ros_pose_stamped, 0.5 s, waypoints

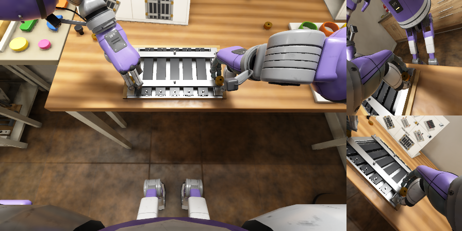R 389 -135 49, -1 -1 -100, 97 26 -1, 35, tips 15 22 124, 24 71 125, 6 72 125, -10 42 60. L 392 128 49, 0 1 -100, 76 65 0, 33, tips 15 -23 124, 24 -70 125, 6 -72 125, -10 -42 60. Base. Head 0 69. Camera 132 0 434, 36 0 -93, 0 -100 0
right_pose: {position: {x: 0.3891, y: -0.1348, z: 0.0487}, orientation: {x: -0.608, y: -0.794, z: 0.007, w: 0.001}}
right_gripper: {position: 0.0348}
right_thumb: {thumb_x: 0.0151, thumb_y: 0.0219, thumb_z: 0.1244}
right_index: {index_x: 0.0243, index_y: 0.0714, index_z: 0.1252}
right_middle: {middle_x: 0.0060, middle_y: 0.0721, middle_z: 0.1253}
right_ring: {ring_x: -0.0099, ring_y: 0.0416, ring_z: 0.0604}
left_pose: {position: {x: 0.3925, y: 0.1283, z: 0.0494}, orientation: {x: -0.417, y: -0.909, z: -0.002, w: 0.001}}
left_gripper: {position: 0.0328}
left_thumb: {thumb_x: 0.0151, thumb_y: -0.0232, thumb_z: 0.1243}
left_index: {index_x: 0.0242, index_y: -0.0699, index_z: 0.1252}
left_middle: {middle_x: 0.0058, middle_y: -0.0722, middle_z: 0.1252}
left_ring: {ring_x: -0.0098, ring_y: -0.0417, ring_z: 0.0603}
base: {forward: 0.0000, left: 0.0000, turn_left: 0.000}
head: {pan: -0.001, tilt: 1.200}

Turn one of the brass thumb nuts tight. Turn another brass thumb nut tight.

right_pose: {position: {x: 0.3892, y: -0.1370, z: 0.0500}, orientation: {x: -0.213, y: -0.977, z: 0.004, w: 0.002}}
right_gripper: {position: 0.0331}
right_thumb: {thumb_x: 0.0151, thumb_y: 0.0229, thumb_z: 0.1244}
right_index: {index_x: 0.0236, index_y: 0.0715, index_z: 0.1257}
right_middle: {middle_x: 0.0060, middle_y: 0.0704, middle_z: 0.1249}
right_ring: {ring_x: -0.0099, ring_y: 0.0406, ring_z: 0.0654}
left_pose: {position: {x: 0.3921, y: 0.1284, z: 0.0507}, orientation: {x: 0.004, y: -1.000, z: -0.001, w: 0.002}}
left_gripper: {position: 0.0329}
left_thumb: {thumb_x: 0.0153, thumb_y: -0.0223, thumb_z: 0.1243}
left_index: {index_x: 0.0242, index_y: -0.0703, index_z: 0.1252}
left_middle: {middle_x: 0.0057, middle_y: -0.0714, middle_z: 0.1249}
left_ring: {ring_x: -0.0098, ring_y: -0.0407, ring_z: 0.0653}
base: {forward: 0.0001, left: 0.0000, turn_left: 0.000}
